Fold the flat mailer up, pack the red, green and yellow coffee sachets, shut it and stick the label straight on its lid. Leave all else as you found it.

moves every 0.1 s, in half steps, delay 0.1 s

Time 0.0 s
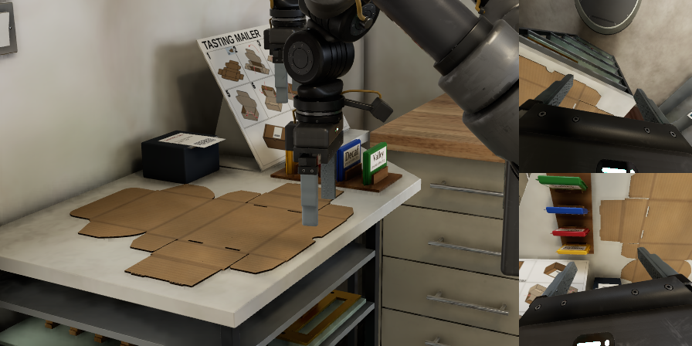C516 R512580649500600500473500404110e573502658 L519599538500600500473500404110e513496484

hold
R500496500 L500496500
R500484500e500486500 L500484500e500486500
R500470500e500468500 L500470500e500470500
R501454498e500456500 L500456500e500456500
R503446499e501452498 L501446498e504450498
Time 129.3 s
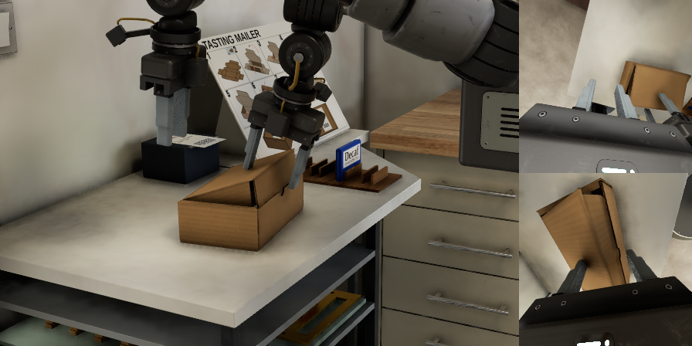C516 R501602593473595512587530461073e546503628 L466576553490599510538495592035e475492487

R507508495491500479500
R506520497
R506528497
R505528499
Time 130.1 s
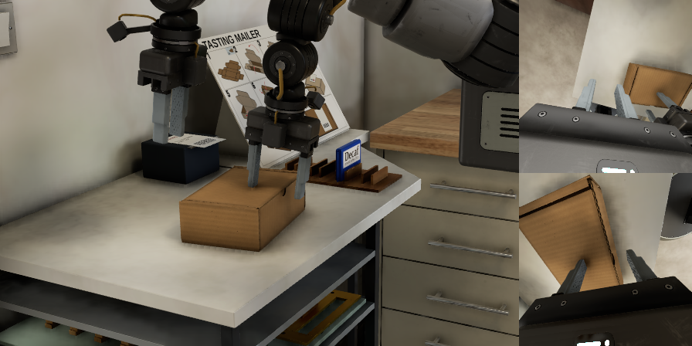C516 R503608591487599506590514459073e545509629 L465575552487599506541500591035e476489489

R500506500
L500500500
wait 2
R500472500
R500440500
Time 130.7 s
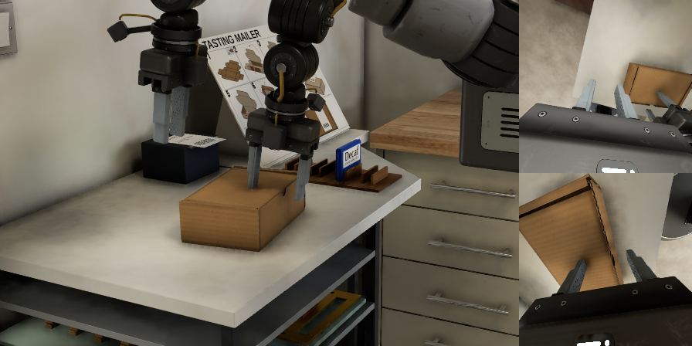C516 R503609591487599506590515459073e545509629 L465575552487599506541500591035e476489489

R498414503e521434503
R499414509501500503472
R493416533501500510500
R486426564502500517500
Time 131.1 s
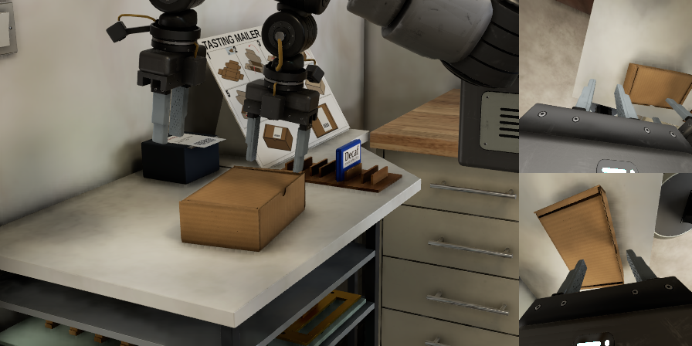C516 R503595592487599506590515459072e549499629 L465575552488599506541500591035e476489489

R476452597502498524500
R472478620502498529500
R469492633502498533500e565508600
R469494630503498534500e568516597
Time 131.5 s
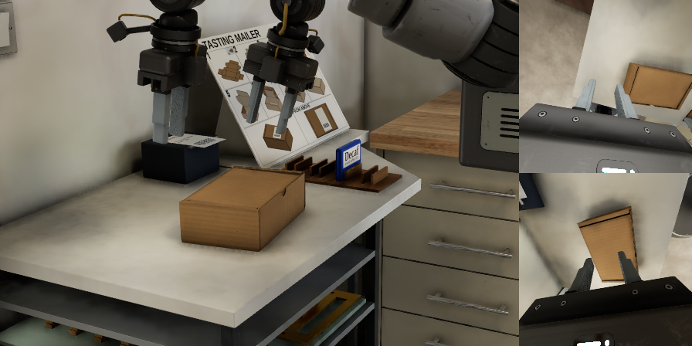C516 R499584609471596507587529460045e559493644 L465575552487599506541500591035e476489489

R469492630504498537500e571522592
R470492628505500535500
R469492630502500536500
R470494628502498536500
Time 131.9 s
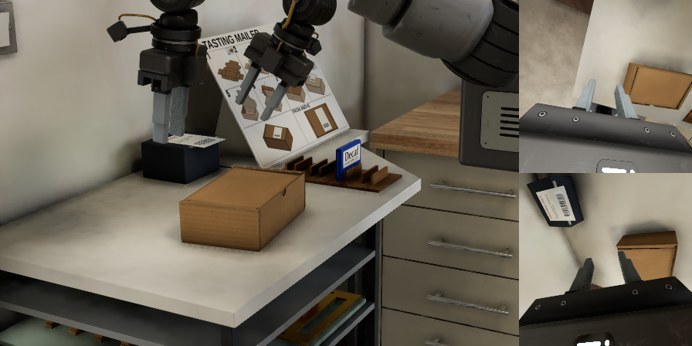C516 R493583636449586509578550462045e573497662 L465575552487599506541500591035e476489489

R469494633504498537500
R473492623504500533500e569552556
R483494581501500522500e544530532
hold
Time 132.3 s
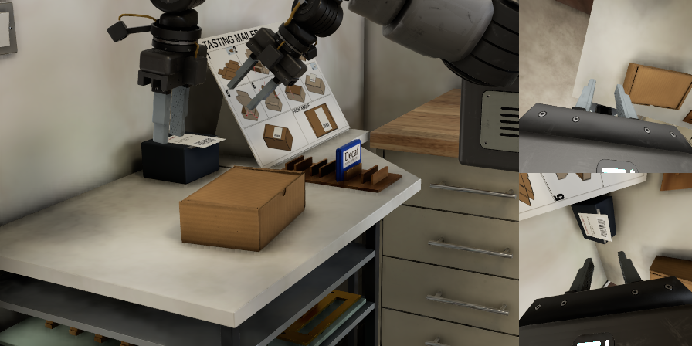C516 R487581662431571510564568464045e588508677 L465575552487599506541500591035e476489489

hold
R499498495502500501500
hold
hold
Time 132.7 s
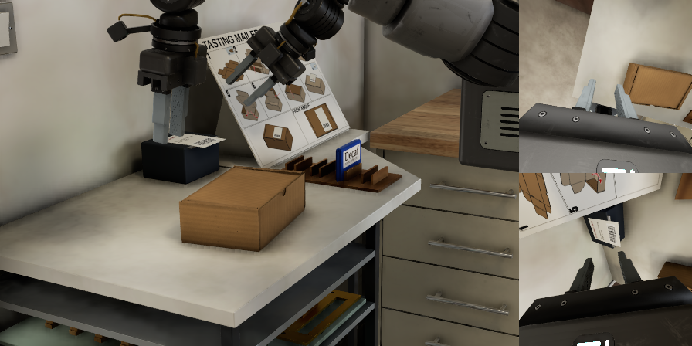C516 R486581665428568510561570464045e591509678 L465575552487599506541500591035e476489489

R487542502503504499500
R474580501506510497500
R461596503506510494500
R455580506504506498500e442548473
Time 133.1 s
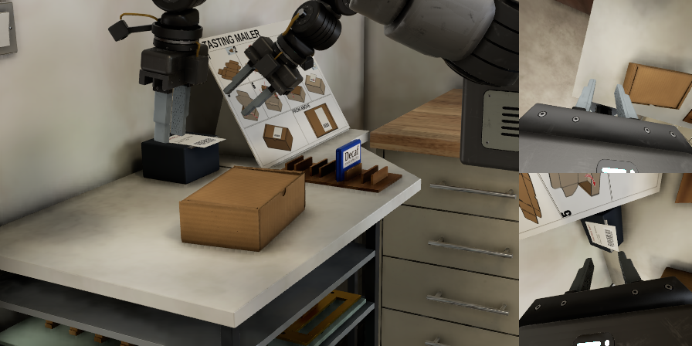C516 R484588666428569514561571464045e586513677 L466575552487599506541500591035e476489489

R456564509503504499500
R458548508
R462538510
R468532507
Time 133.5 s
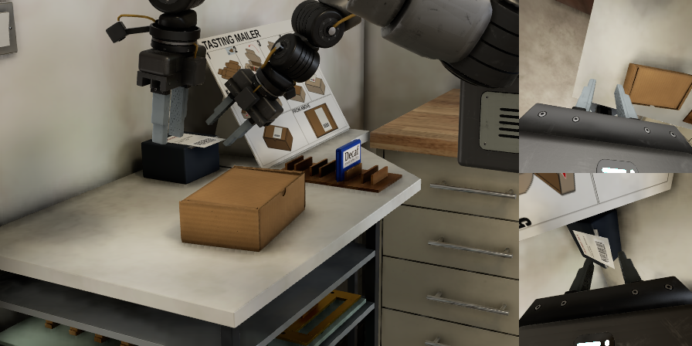C516 R475602668430569518561571464045e576523672 L465575552487599506541500591035e476489489

R483514502
R497496498500500500460
R504488498500500500460
R505492499500500500460
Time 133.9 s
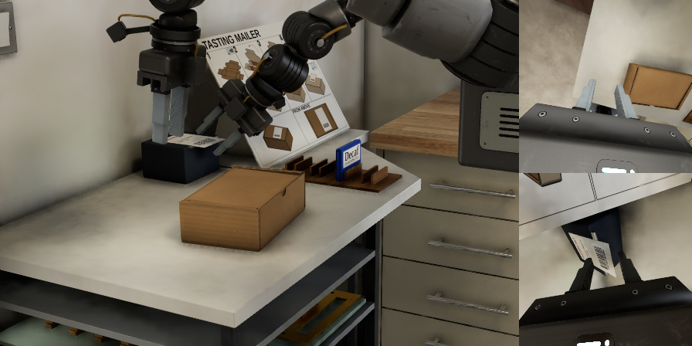C516 R471606668430569518561571464045e573526669 L465575552488599506541500591035e476489489

R503498499500500500460
hold
hold
hold
